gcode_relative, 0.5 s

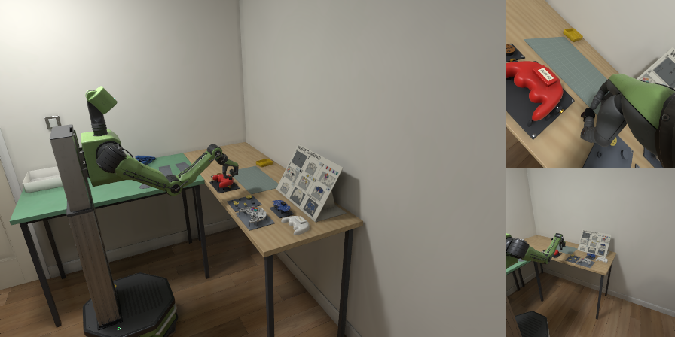R 679 -70 100, 0 0 -100, 97 24 0, 9, tips 18 30 106, 18 63 108, 6 43 69, -10 41 60. Base. Camera 27 -1743 892, 40 83 -38, 89 -44 -4

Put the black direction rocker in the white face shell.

G91 G1 X0.4 Y-1.1 Z0.1 A0.0 B0.0 C0.0 S5.4
M100 (base) 52.9 -7.0 -15.4
